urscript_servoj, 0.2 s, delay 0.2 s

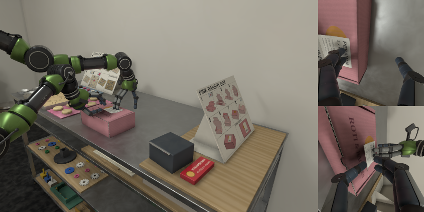R joints -32 6 111 -8 -98 21, 575 15 121, 85 13 -50, 50 8 86, 15, tips 0 -18 145, 12 14 146, -12 15 146. L joints -16 51 41 -11 -69 -153, 726 37 78, -25 -4 -97, 96 15 -25, 117, tips 0 68 146, 12 -66 147, -12 -66 147. Torso joints 613. Base. Camera 190 -832 463, 62 70 -35, 76 -65 2
servoj([-0.5623, 0.0996, 1.9348, -0.1393, -1.7114, 0.3666]) # right
rq_move(224) # right
set_thumb([0.000, -0.018, 0.145]) # right
set_index([0.012, 0.014, 0.146]) # right
set_middle([-0.012, 0.015, 0.146]) # right
servoj([-0.2856, 0.8891, 0.7183, -0.1963, -1.2064, -2.6716]) # left
rq_move(19) # left
set_thumb([0.000, 0.068, 0.146]) # left
set_index([0.012, -0.066, 0.147]) # left
set_middle([-0.012, -0.066, 0.147]) # left
set_torso([0.613])
set_base([0.000, 0.000, 0.0000])

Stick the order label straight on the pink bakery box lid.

servoj([-0.5616, 0.1008, 1.9332, -0.1388, -1.7115, 0.3661]) # right
rq_move(229) # right
set_thumb([0.000, -0.015, 0.145]) # right
set_index([0.012, 0.015, 0.146]) # right
servoj([-0.2856, 0.8843, 0.7082, -0.2024, -1.1846, -2.6674]) # left
rq_move(50) # left
set_index([0.012, -0.062, 0.148]) # left
set_middle([-0.012, -0.062, 0.148]) # left
